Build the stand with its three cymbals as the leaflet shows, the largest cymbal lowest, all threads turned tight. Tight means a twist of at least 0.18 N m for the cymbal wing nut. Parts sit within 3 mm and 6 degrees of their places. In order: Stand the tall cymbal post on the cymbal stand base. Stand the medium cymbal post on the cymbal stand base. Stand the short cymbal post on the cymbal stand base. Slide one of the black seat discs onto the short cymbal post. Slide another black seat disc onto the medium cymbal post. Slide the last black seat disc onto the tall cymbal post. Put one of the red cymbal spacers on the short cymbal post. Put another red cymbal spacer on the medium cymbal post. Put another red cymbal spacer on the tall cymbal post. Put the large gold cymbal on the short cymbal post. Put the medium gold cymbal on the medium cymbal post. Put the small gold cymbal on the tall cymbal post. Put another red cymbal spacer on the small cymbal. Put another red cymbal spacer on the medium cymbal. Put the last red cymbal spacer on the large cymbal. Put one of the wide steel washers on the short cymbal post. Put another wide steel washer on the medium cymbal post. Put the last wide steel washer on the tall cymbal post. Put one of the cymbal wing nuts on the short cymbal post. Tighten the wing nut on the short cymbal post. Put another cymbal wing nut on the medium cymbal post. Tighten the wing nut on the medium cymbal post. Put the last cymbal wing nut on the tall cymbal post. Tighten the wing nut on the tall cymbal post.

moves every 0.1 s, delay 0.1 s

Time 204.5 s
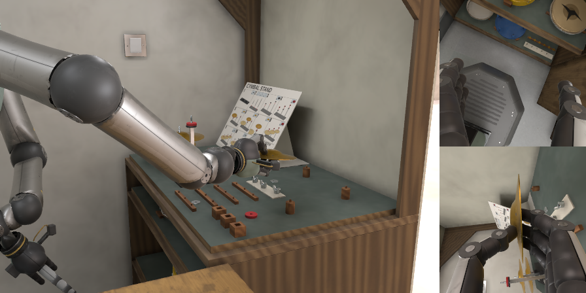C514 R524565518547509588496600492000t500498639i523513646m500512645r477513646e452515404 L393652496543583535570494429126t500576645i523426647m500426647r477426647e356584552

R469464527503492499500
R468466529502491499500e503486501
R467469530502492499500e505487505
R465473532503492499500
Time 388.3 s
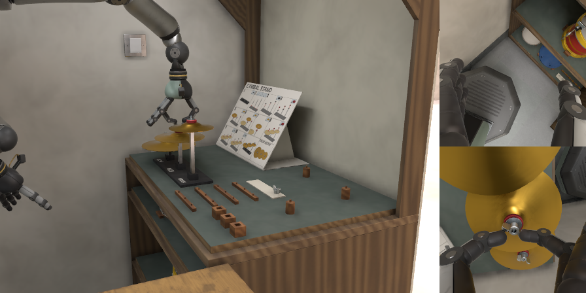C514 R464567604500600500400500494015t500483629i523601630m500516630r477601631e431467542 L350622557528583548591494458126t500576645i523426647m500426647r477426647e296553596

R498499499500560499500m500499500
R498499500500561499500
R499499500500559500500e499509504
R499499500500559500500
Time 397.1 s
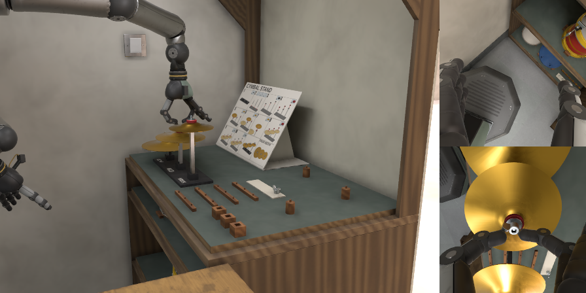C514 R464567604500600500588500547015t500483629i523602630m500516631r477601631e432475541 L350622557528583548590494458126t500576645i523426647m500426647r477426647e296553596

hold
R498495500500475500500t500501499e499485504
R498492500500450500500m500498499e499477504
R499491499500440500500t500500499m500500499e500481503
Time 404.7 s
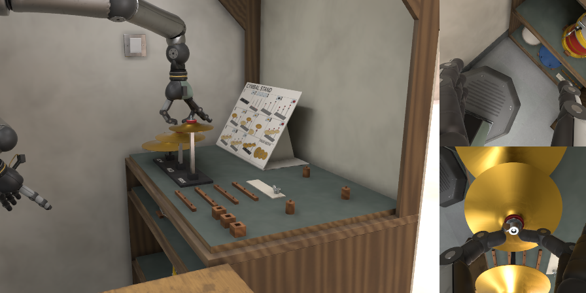C514 R464567604500600500589501546016t500482629i523602630m500516630r477601631e432475541 L350622557528583548590494458126t500576645i523426647m500426647r477426647e296553596

R499496500501479500500e499488501
R498493499500456500500m500499500e500482503
R498492499500444500500e498482503
R498492500500441501500m500501501e498486505
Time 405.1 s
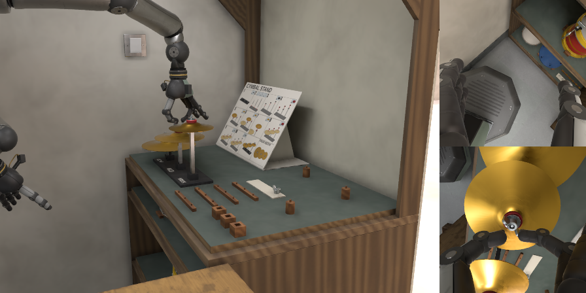C514 R464565604500600500553500585014t500483629i523602630m500515630r477601630e432468541 L350622557528583548590494458126t500576645i523426647m500426647r477426647e296553596

R498495500500440501500e499491504
R498497500500442500500
R499499500500442500500
R499499500500441500500
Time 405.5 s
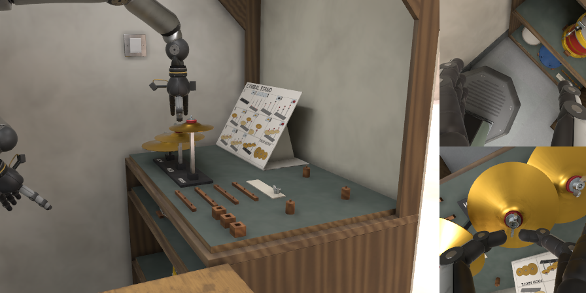C514 R464564604500600500467500594014t500483629i523602630m500515631r477601630e431464542 L350622557528583548590494458126t500576645i523426647m500426647r477426647e296553596

R498498500500441500500e495488508
R498498500500440500500
R498498500500440500500
R498499499500442500500e497497505
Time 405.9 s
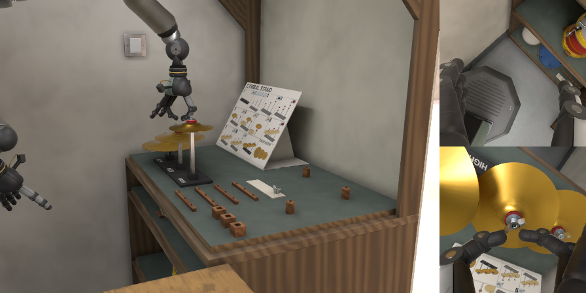C514 R464564604500600500406500534014t500483629i523602630m500515631r477601630e430458544 L350622557528583548591494458126t500576645i523426647m500426647r477426647e296553596

R498499499500443500500e499501502
R499499500500443500500e500504501
R499501500500446500500e499506504
R499506500500449500500e500511503
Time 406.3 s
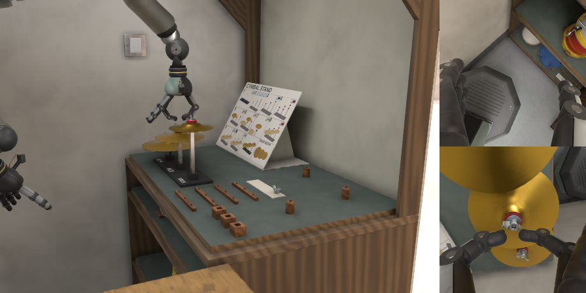C514 R464565604500600500412500452014t500483629i523602630m500515631r477601630e430459544 L350622557528583548590494458126t500576645i523426647m500426647r477426647e296553596

R498507500500473500500e502514500
R498506499500511500500
R499502499500541500500
R498500499500555499500
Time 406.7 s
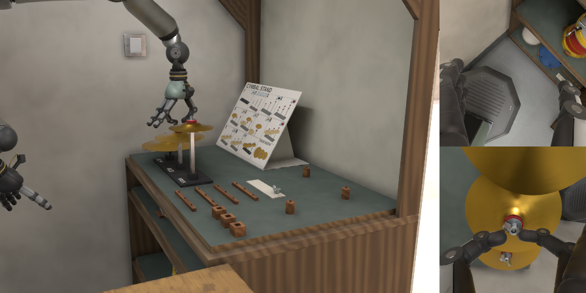C514 R464567604500600500410500456014t500483629i523602630m500515631r477601630e431464543 L350622557528583548590494458126t500576645i523426647m500426647r477426647e296553596

R498499499500559499500
R498499500500559500500
R498499500500560500500
R498499500499559499500
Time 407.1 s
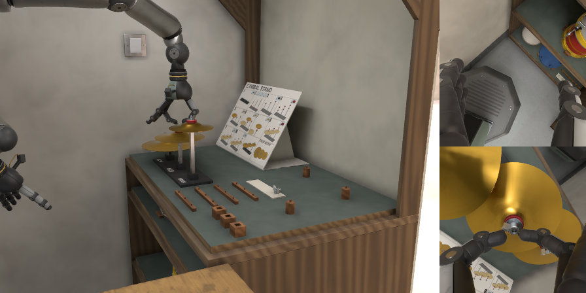C514 R463567604500600500409500542015t500483629i523602630m500516631r477601630e432470541 L350622557528583548590494458126t500576645i523426647m500426647r477426647e296553596

R499499499500560499500t500499500m500500499
R498499500500560499500e498508501
R499499499500560500500
R498499501500558500500e497505505
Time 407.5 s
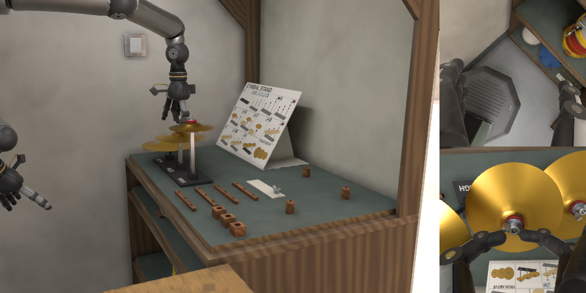C514 R464567604500600500476500597016t500482629i523602630m500516630r477601630e432474541 L350622557528583548590494458126t500576645i523426647m500426647r477426647e296553596

R498499500500558499500m500499500
R498498500500558499500t500501500e499501502
R498499499500558499500e499498503
R499499500500557499500
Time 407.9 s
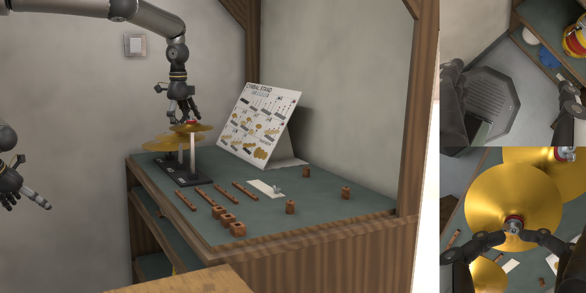C514 R464567604500600500558500582016t500482629i523602630m500516631r477601630e432475541 L350622557528583548591494458126t500576645i523426647m500426647r477426647e296553596

R498499500500550499500t500501500e498500503
R498499499501529500500
R498499500501509500500
R499499499m500498500
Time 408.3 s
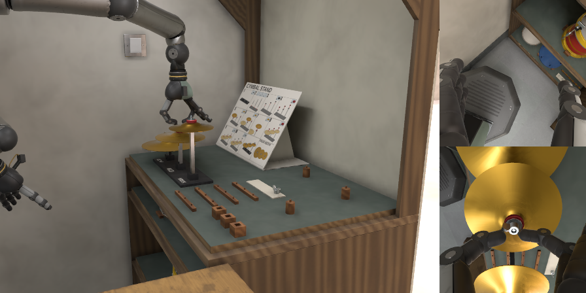C514 R464567604500600500589500546016t500482629i523602630m500516631r477601630e432475541 L350622557528583548590494458126t500576645i523426647m500426647r477426647e296553596

hold
R498498500500492500500t500502500e499493504
R498495500500470500500m500499499
R498492500500450500500e499483504
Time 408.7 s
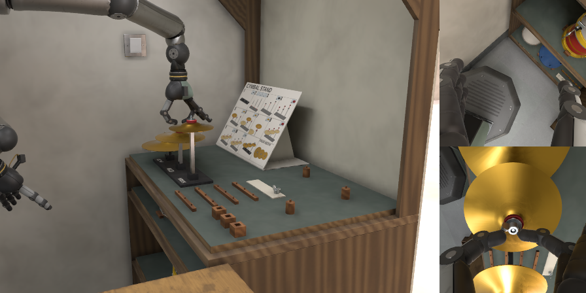C514 R464567604500600500578500562013t500483629i523602630m500515631r477601630e432472541 L350622557528583548590494458126t500576645i523426647m500426647r477426647e296553596

R498492500500442500500t500500499e498484504
R498492500500441500500t500499500
R499495499500442501500m500501501
R499497500500441500500
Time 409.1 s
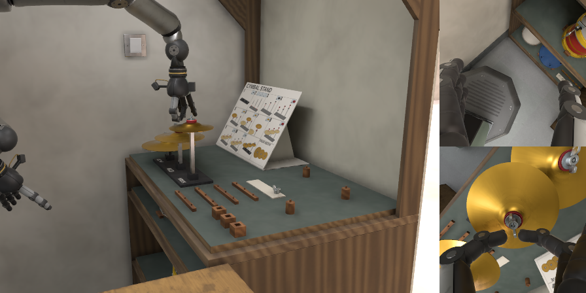C514 R464564604500600500503500600014t500483629i523602630m500515630r477601630e431465542 L350622557528583548590494458126t500576645i523426647m500426647r477426647e296553596

R498500500500440500500
R498499500500440500500
R498499500500441500500e495488508
R498498500500441500500
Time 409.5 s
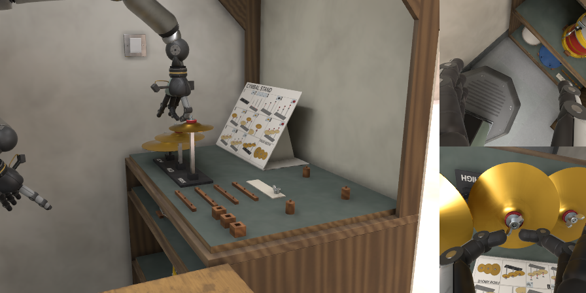C514 R464564604500600500424500565014t500483629i523602630m500515631r477601630e430460543 L350622557528583548590494458126t500576645i523426647m500426647r477426647e296553596

R499498500500441500500e496494507
R498499500500443500500e498500504
R499499500500442500500e499503503
R499499500500443500500e499502503
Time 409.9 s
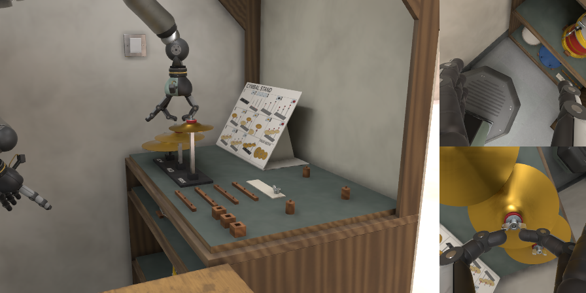C514 R464564604500600500401500483014t500483629i523602630m500515631r477601630e430458544 L350622557528583548590494458126t500576645i523426647m500426647r477426647e296553596

R499503500500447500500e499507504
R498507500500455500500e501512501
R498507499500487500500e501515501
R498504499500521500500e501515500
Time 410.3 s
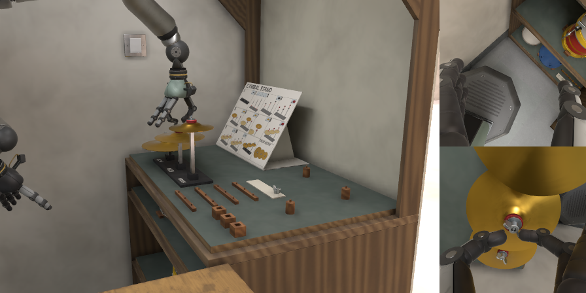C514 R464567604500600500425500434014t500483629i523602630m500515631r477601630e430462544 L350622557528583548590494458126t500576645i523426647m500426647r477426647e296553596

R498501500500545499500
R498500499500555499500
R498499499500560500500
R498499499500560500500m500500499
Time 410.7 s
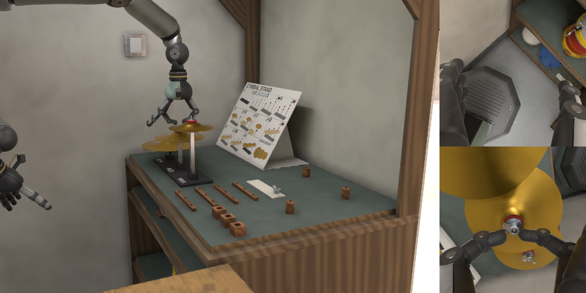C514 R464567604500600500400500504015t500483629i523602630m500516631r477601630e431468542 L350622557528583548590494458126t500576645i523426647m500426647r477426647e296553596

R499499500500560499500
R499499500500560499500
R498499500500560500500
R498499500500560500500t500500499e499509504
